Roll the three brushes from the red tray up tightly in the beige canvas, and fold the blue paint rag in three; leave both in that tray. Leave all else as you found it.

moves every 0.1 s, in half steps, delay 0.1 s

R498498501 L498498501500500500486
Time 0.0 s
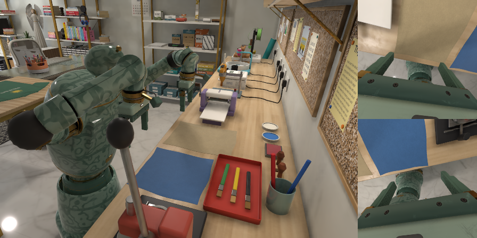C526 R464594413500600500468500405110e413565370 L508603499499600500468500405110e494562569

R498500501500510500500 L498498501500504500500
R501502502500526500500 L497500503500508500460
R501502504500546500500 L496500506500516500500
R501504504500566500500 L497500508500524500477
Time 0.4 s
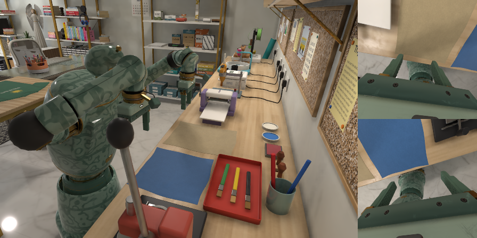C526 R465595414499600500456500410110e413565370 L508603500499600500465500406068e494562569

R500504504500578500500 L495500510500528500500
R501506504500582500500 L494500511500528500490
R502504506499582498500 L494500511500528500500
R502506506499582498500 L495500510500528500500
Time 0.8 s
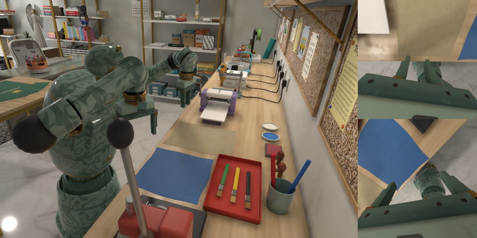C526 R465596414499600500415500448110e415567370 L507603502499600500446500416035e495564571

R502506506502582499500 L495500509500528500500
R502506506502582499500 L495500509500528500500
R500506504500582500500 L495500509500528500500
R500504504500582500500 L495500510500528500500
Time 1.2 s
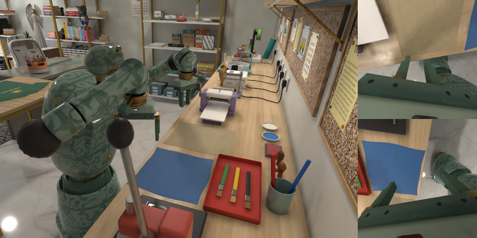C526 R466597415500600501400500506110e417570369 L507603504499600500430500429035e495566573

R501504504500582500500 L494500511500528500500
R502504506500582500500e514518499 L494500511500528500500
R502506506500582500500 L495500509502528499500e497498508
R502506506500582500500 L495500509502528499500e497498508
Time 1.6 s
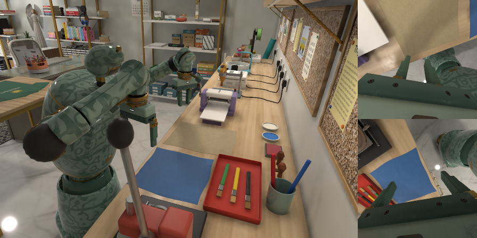C526 R466598416500600500421500562110e420573369 L506604506499600500417499445035e496569575

R500506504499580498500e504506500 L493500509500528500500e495498510
R501506504499580498500 L494502511500528500500e494498513
R501504504500582500500e503500501 L495500510500528500500e494498513
R502506506502582499500 L495498509500528500500e494498513
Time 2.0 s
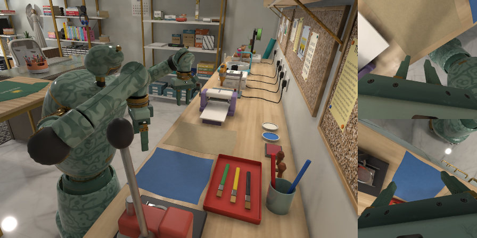C526 R467600417501600500470501595110e422575369 L505604508500600500407500463035e495568577

R502506506502582499500e503502501 L495500509500528500500e494496511
R501506504500582500500 L495500510500528500500e494496511
R501504504500582500500 L495500510500528500500e494496511
R500504506500582500500e505504502 L494500511500528500500e495498509
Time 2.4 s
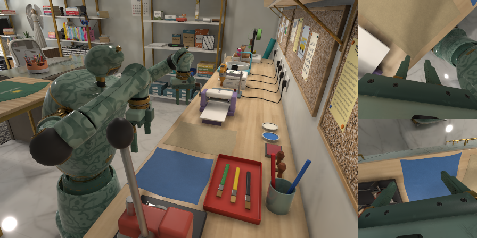C526 R468601418500600500529500596110e422576369 L504604510500600500401500484035e493567579

R500504506500582500500 L493500509500528500500e495498509
R500506504500582500500e504502500 L495500509500528500500e494496511
R501506504500582500500 L495498510499528498500e494498511
R501504504500582500500 L494498511499528498500e494498511
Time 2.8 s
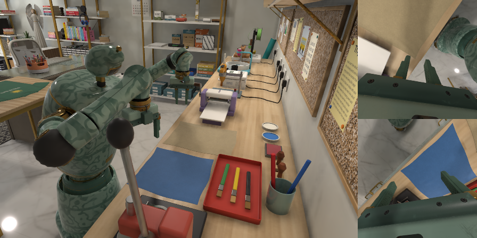C526 R468602419500600499579500562110e424577370 L503605512500600500400500505035e492567581

R502504506502580499500e504504500 L494500511500528500500e495498509
R502506506502580499500 L495502509500528500500e495498509
R500506504500582500500e504504500 L495500509500528500500e495498509
R502506506500582500500e503502501 L495500510500528500500e491494510
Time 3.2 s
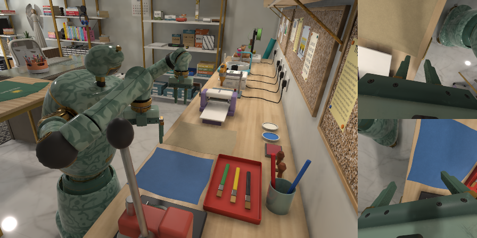C526 R469604420500600500600500507110e425578370 L502605514500600500403500526035e491566584

R501504504500572500500 L495500509500526500500e492494507
R499502503500554500500 L494498507500520500500e495496504
R501502502500532500500 L497500503500510500500
hold
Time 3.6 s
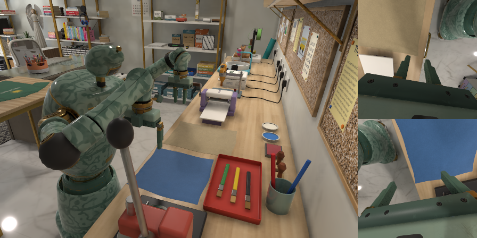C526 R469605420500600500592500461110e426580370 L501605515500600500409500541035e489566585

R498500501500502500500 L498498501500500500500
R498498501
hold
hold
hold
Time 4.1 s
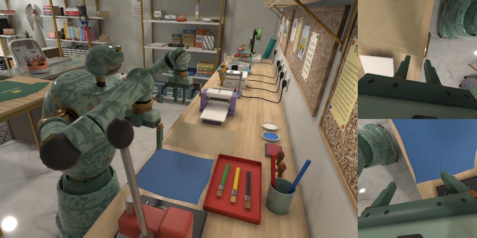C526 R469605421500600500591500458110e427580370 L501605515500600500409500542035e489566586

R498498501
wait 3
R498494501 L496494501
R496486501e492484501 L496484501e492482501
R496472501499500498500e486470503 L496472501e487468501
R494460500e483456507 L494462502501500497500e487460499
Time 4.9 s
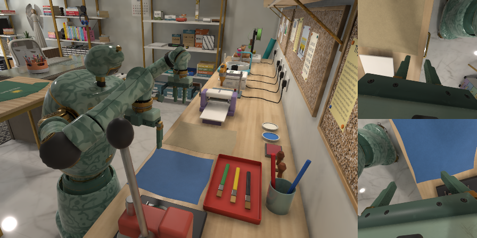C526 R469604421500600500591500459110e426578371 L501603515500600500409500542035e489564586

R494454502e482450509 L494454502e485456500
R498446501e483444511 L498446501e482450498
R498450501e485448510 L500450500e484454498
R498460501e486456508 L498460501e489462498
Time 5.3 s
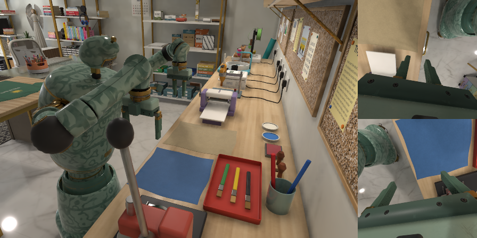C526 R468594421500600500591499459110e423568373 L500594516501600500409501542035e485554585

R500462500e486458508 L498462501e489462500
R500454500e487452510 L498454501e485456500
R498462501e488460507 L498462501e487462501
R498464501499500498500e488462507 L500464500e489464500
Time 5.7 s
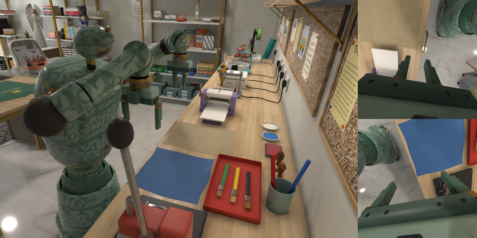C526 R468584421500600500591500458110e420557375 L500584516501600500409501542035e482545585

R500464500e488458507 L502462499e489462500
R498458501e488454509 L498456501e489458498
R498456501e488454509 L498456501e489458498
R500456500e488452509 L500458500e489458498
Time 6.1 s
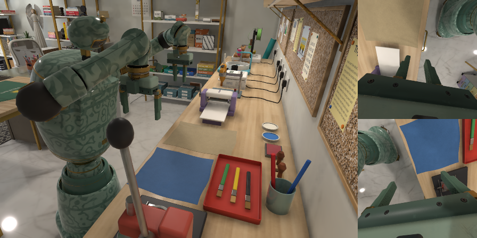C526 R468577421501600499591499459110e418548376 L500576516501600500409501542035e480537584

R499458498e488452509 L500458500e489458498
R499460498e488454509 L500458500e489458498
R500460500500500500500e491456510 L500460500e490460497
R500458500e493454509 L500460500e490460497
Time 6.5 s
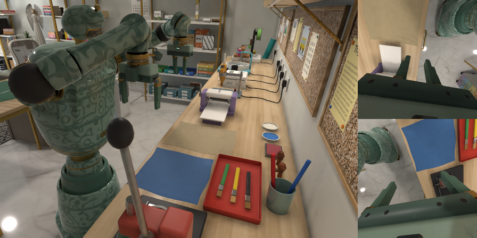C526 R468567421501600500591499459110e415538378 L500567516501600500409501542035e478528583

R500458500e491452510 L500458500e490458497
R500462500e491454510 L500462500e492460497
R500472500500500500500e494462507 L500470500e493466498
R502484499e495474504 L502482499e497478499
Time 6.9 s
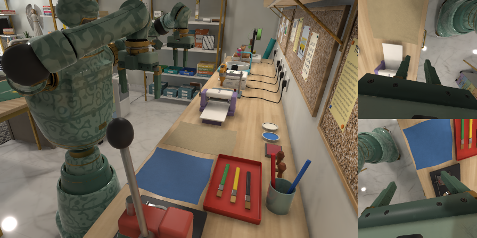C526 R469559421501600500591499458110e413528381 L501559515501600500409501542035e476519582

L502494499501500502500
hold
hold
R498494501500500500500
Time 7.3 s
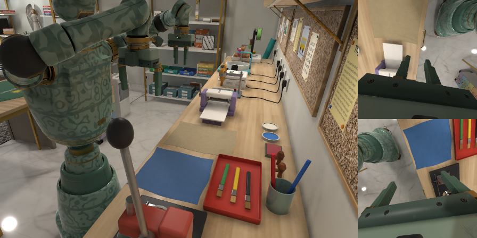C526 R469558421500600500591500458110e413525381 L501557515500600501409499542035e476517582

hold
R498498501
B502500501
B505501502
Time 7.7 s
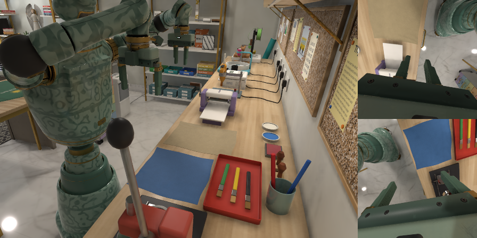C526 R469557421500600500591500458110e413525381 L501557515500600501409500542035e476516582

B508501503
B510501504
B513501505
B516502506
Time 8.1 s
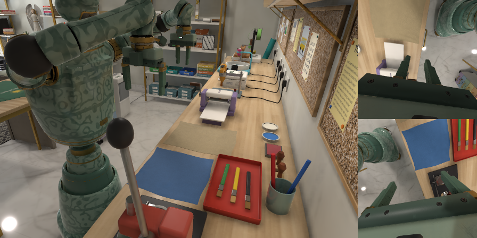C526 R473557421500600500591500459110e417525381 L504557516500600501409500541035e478516582

B518502507
B520502508
B522503508
B523503509
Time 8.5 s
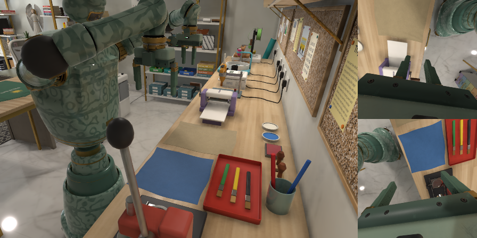C526 R482557421500600500592500461110e427525380 L511557517500600501408500539035e484516582

B524503509
B525503510
B525503510
B525503510
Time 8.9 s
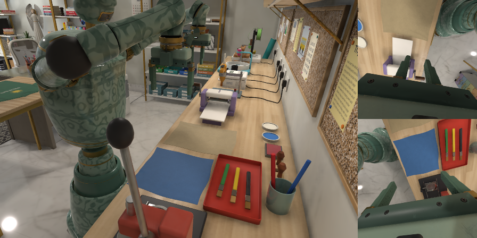C526 R494557422500600500593500463110e440525380 L521557519500600501407500537035e492516584

B525503509
B524503509
B522502508
B520502508
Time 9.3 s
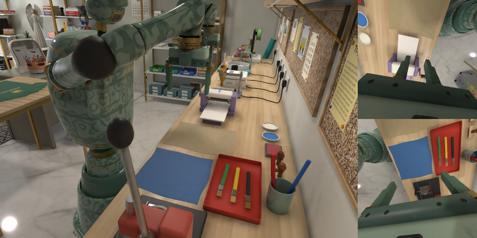C526 R507557424500600500594500466110e454525379 L531557521500600501406500534035e500516585

B518502507
B516502506
B513502505
B511501504
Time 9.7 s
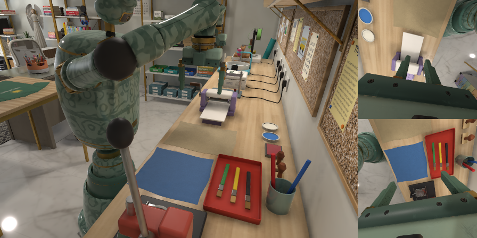C526 R516557425500600500595500468110e464525379 L538557522500600501405500532035e506516586

B508501503
B505500502
hold
hold
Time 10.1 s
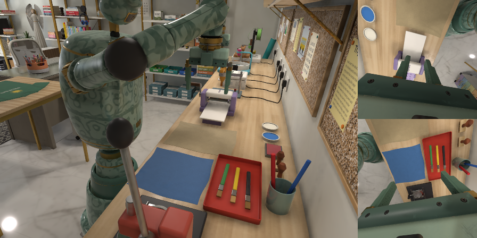C526 R521557425500600500595500469110e469525380 L542557523500600501405500531035e509516586

R499502498 L499502498
R506518493 L508516493
R516540487 L517536483
R530570478 L530564471
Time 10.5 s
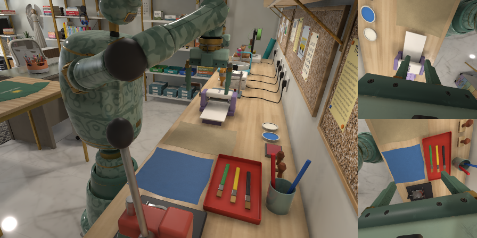C526 R521559425500600500595500469110e469526379 L542558522500600500405500531035e509517585

R539592468 L540582461
R542604464 L545592457
R542604464 L545594455
R543604466 L543594455
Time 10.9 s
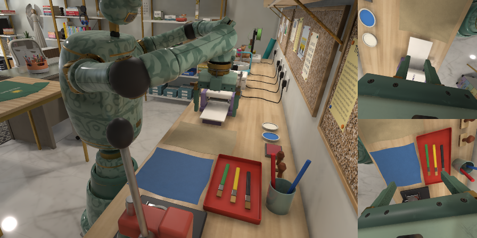C526 R529577419500600500595500469110e471536377 L550574515499600501405499531035e516527579

R543602466 L543594457
R543604466 L545594457
R543604466 L545594457
R544604465 L545594457
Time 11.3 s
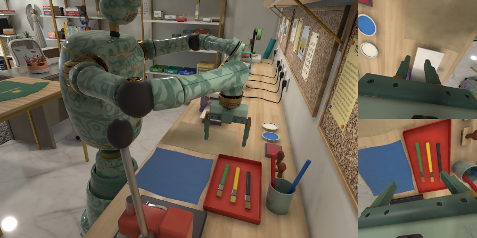C526 R538599412500600500595500469110e474548378 L559595506499600501405499531035e522539568

R541598467 L542592458
R532580472 L534574465
R522554480500502500500 L523550476
R512526491 L511524489
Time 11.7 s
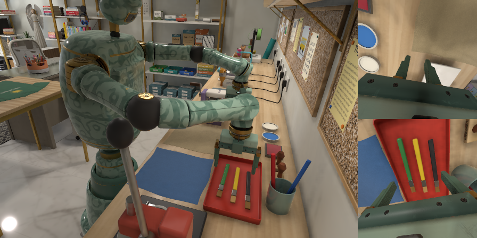C526 R547619405500600500595501469110e478559383 L568613497499600501405499531035e524552554

L503506497
hold
hold
hold
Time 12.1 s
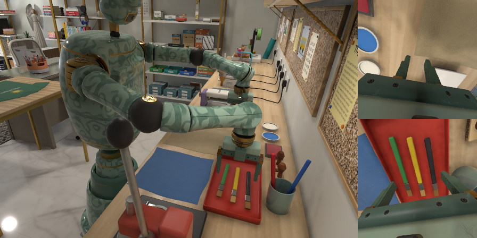C526 R548623404499600500595501468110e479561385 L569617495500600500405500531035e524554552

hold
R501498502 L501498502
R503498501
hold
L500498500
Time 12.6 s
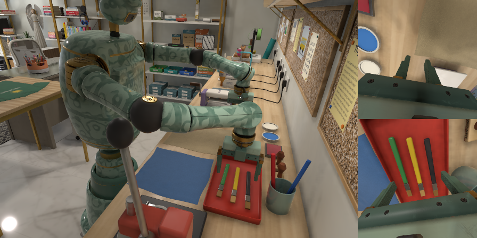C526 R549623404500600500595500468110e479560385 L570617496500600500405500531035e524554552

R498498501
hold
R498506501
R501518502497500499500
R501534504
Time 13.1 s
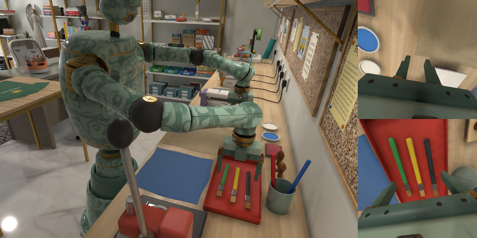C526 R549623404500600500595500468110e479561385 L570616496500600500405500531035e524554552

R500544504
R500540504
R499528503
R500512500
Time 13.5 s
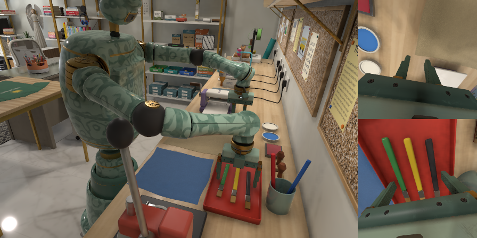C526 R549631405500600499595500468110e480565387 L570616495500600500405500531035e524554552

R498504501
hold
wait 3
R500496500
R500494500500500500460
